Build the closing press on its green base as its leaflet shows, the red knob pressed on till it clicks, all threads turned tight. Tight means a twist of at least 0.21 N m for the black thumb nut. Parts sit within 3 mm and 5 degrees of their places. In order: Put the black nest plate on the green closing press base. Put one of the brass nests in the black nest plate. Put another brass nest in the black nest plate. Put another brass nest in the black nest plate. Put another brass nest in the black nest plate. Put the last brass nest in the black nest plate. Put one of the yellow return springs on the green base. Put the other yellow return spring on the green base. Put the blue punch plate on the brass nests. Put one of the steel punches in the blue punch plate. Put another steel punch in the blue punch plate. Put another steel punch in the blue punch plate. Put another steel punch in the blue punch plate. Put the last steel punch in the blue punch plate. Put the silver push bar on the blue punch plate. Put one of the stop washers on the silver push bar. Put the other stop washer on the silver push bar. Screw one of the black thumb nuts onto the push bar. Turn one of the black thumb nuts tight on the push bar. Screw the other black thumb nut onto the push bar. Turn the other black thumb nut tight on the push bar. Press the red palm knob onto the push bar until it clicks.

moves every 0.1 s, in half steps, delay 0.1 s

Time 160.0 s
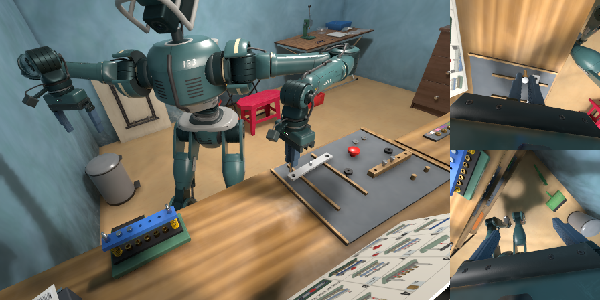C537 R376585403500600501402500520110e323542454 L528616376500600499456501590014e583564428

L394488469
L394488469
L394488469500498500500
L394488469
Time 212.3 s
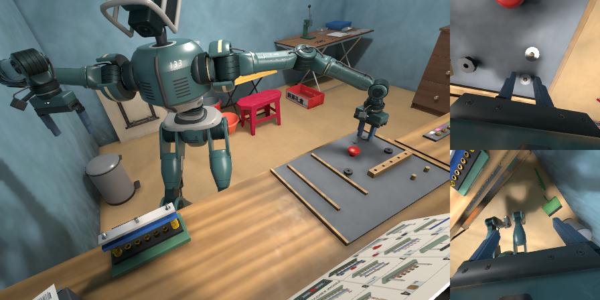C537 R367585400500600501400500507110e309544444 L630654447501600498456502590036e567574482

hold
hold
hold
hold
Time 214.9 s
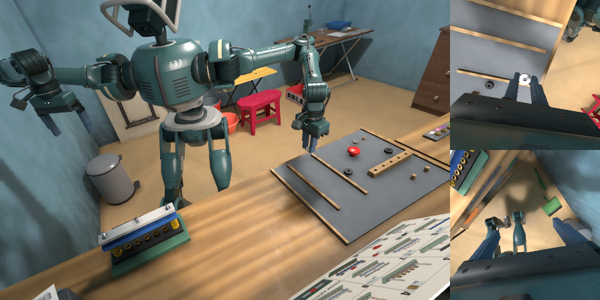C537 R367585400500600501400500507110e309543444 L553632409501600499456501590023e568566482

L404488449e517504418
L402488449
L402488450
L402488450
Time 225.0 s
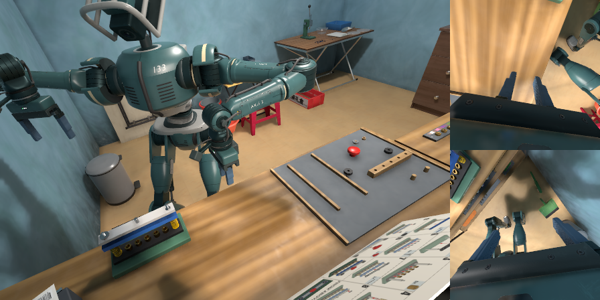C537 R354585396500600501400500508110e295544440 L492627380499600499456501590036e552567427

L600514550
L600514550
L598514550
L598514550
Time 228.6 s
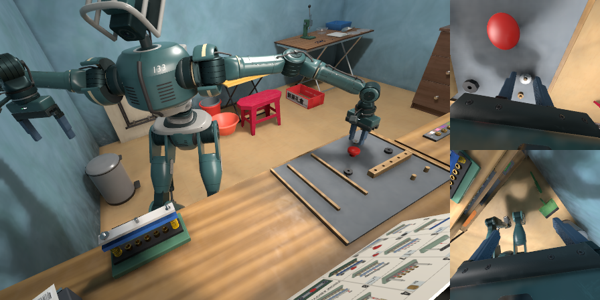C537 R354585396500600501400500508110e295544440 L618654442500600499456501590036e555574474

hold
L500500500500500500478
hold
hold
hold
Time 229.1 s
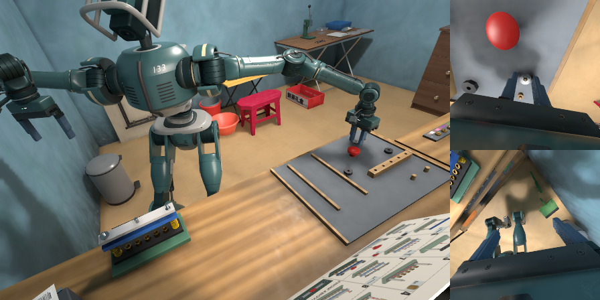C537 R354585396500600501400500508110e295544440 L619654442500600499456501590024e555574474

hold
hold
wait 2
L500488500
L496476498
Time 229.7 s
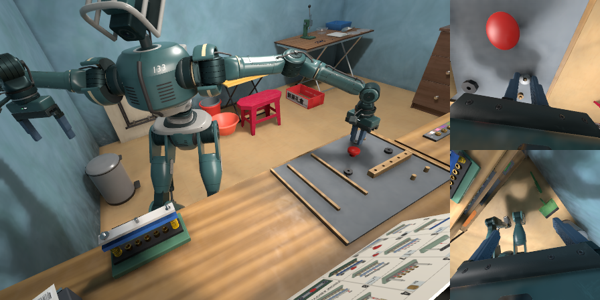C537 R354585396500600501400500508110e295544440 L618653442500600499456501590023e555574474

L488464493
L473458487
L446458473
L422464463
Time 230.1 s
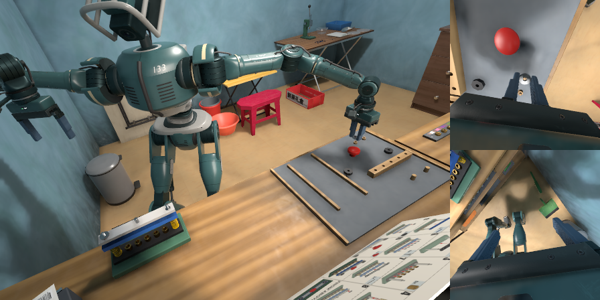C537 R354585396500600501400500508110e295544440 L610644437501600499456501590023e553569481

L406472455
L399480451e488488534
L400486450e489496526
L398488449
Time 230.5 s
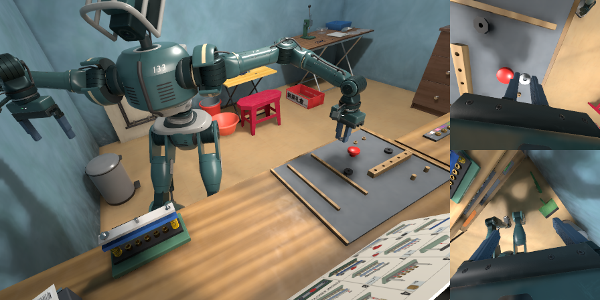C537 R354585396500600501400500508110e295544440 L592640429501600499456501590023e550566489

L396486448
L397486451
L400488450
L398488449e509502478
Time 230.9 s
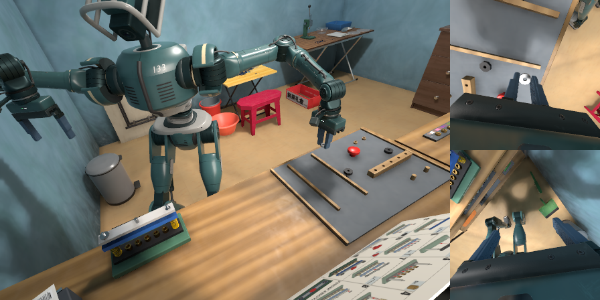C537 R354585396500600501400500508110e295544440 L570637418501600499456501590023e550564489

L398488449501500503500e512506472
Re500500500 L400486450e515506465
L397486451e517504455
Re497492501 L400484450e519502445
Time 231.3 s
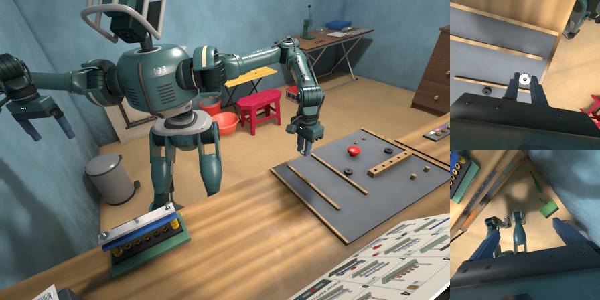C537 R354585396500600501400500508110e296544440 L545634406500600499456500590023e553564481

L399488451e518508432
L400484448e519504423
L399488451
L399484447
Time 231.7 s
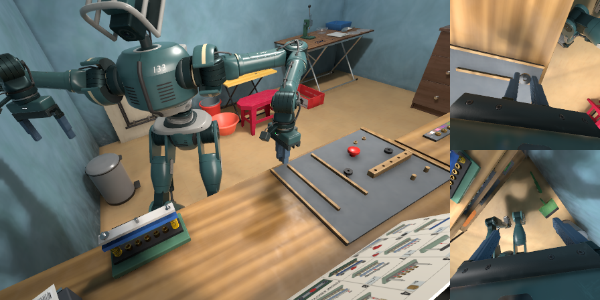C537 R354585396500600501400500508110e295544440 L527631397500600499456500590023e557566465

L398486449
L398488449
L398486449
L399486451
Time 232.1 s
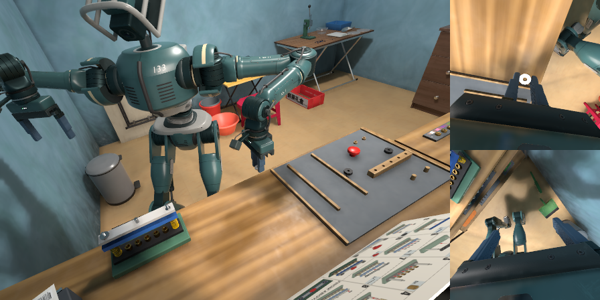C537 R354585395500600501400500508110e295544440 L502628385499600500456500590023e556567441

L400486450
L398486449e456496382
L398484449
L400484450
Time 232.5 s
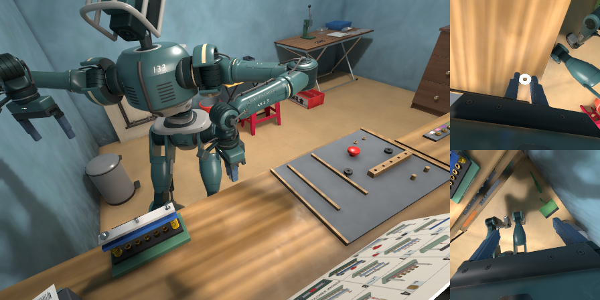C537 R354585395500600501400500508110e295544440 L483625375499600500456500590023e547567416

L397486451
L397486451
L398486449e416492415
L400486450e414488430
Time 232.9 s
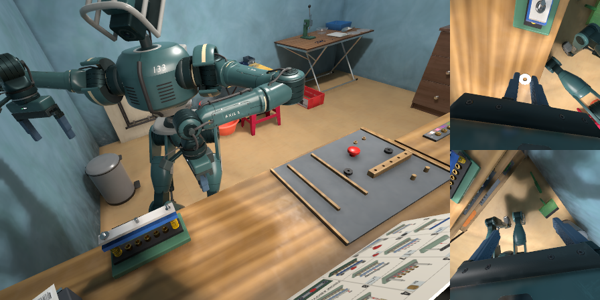C537 R354585395500600501400500508110e295544440 L461622365499600500456499590023e530566396

L406488455
L412492457500498500500
L427492463
L439498470
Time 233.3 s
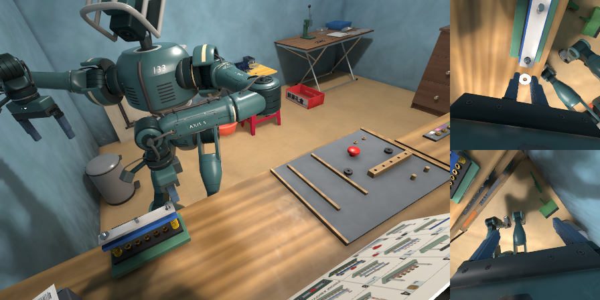C537 R354585395500600501400500508110e295544440 L443620356499600501455499590023e513565385

L459504479497500501500
L476510486
L490508494
hold
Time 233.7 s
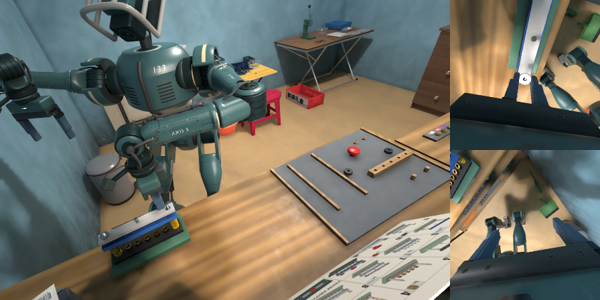C537 R354585395500600501400500508110e295544440 L436621352499600500455499590023e506566382

hold
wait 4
L504502502
L507502503
L509502504
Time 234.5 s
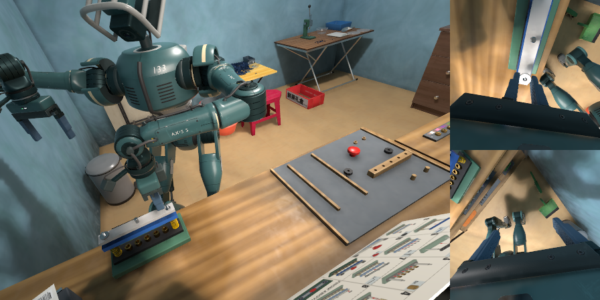C537 R354585396500600501400500508110e295544440 L437621353499600500455499590023e507566383

L509502504
L509502504
L511502505
L509506504
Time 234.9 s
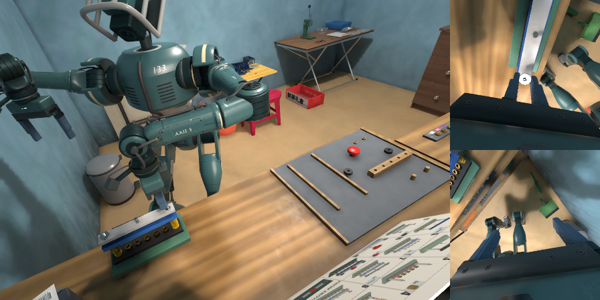C537 R354585396500600501400500508110e295544440 L439622354499600500455500590023e510566384

L507508503
L504510502
L502510501
L500510500
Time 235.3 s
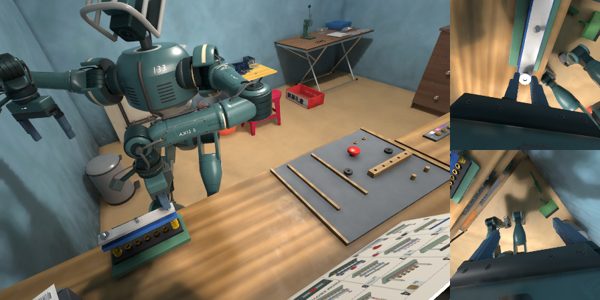C537 R354585396500600501400500508110e295544440 L440624354499600500455499590023e510567384

L500510500
L500512500
L500512500
L500512500
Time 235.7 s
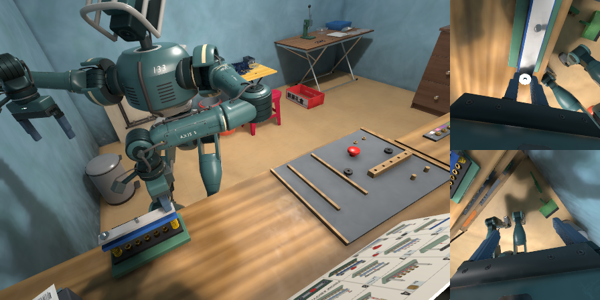C537 R354585396500600501400500508110e295544440 L440626354499600500455499590023e510569384

L500510500500500500510
L500506500500500500509
hold
hold
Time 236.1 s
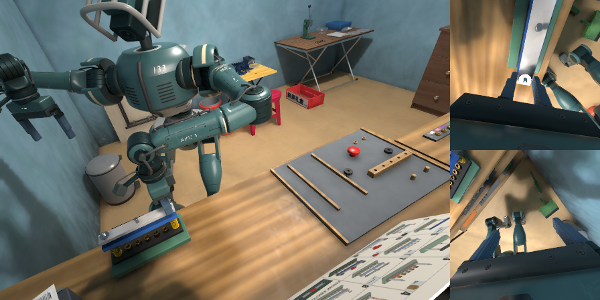C537 R354585396500600501400500508110e295544440 L440628354499600500455499590032e510569384

hold
L500500500
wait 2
L504482502e506484502
L516464504500500500508
L545464512
L577478523
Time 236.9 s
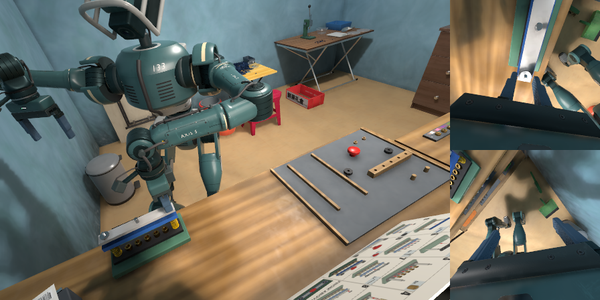C537 R354585396500600501400500508110e295543440 L443623355499600500455500590039e514566386

L597492527
L604504530
L604514530
L606518531
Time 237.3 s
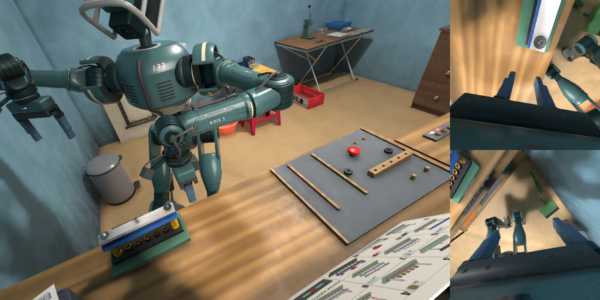C537 R354585396500600501400500508110e295543440 L463622361498600499455500589040e533567398

L605520533
L605518533
L606518531
L606518531
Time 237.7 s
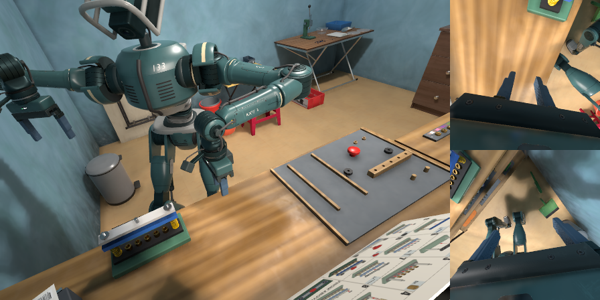C537 R354585396500600501400500508110e295543440 L489626368499600499455500590040e547568417

L606518531500502500500
L608518532
L606518531
L604518530501500498500
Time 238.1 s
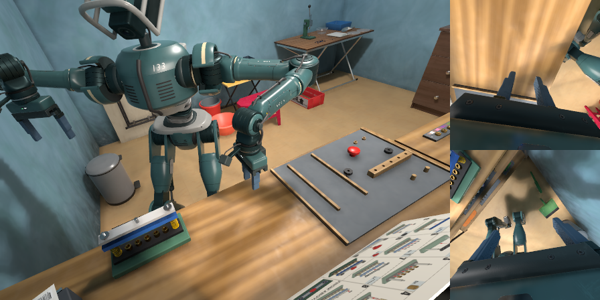C537 R354585396500600501400500508110e295543440 L508630374498600499456500590040e555567437

L606518531e515500578
L606518531e510502574
L606518531
L604516530
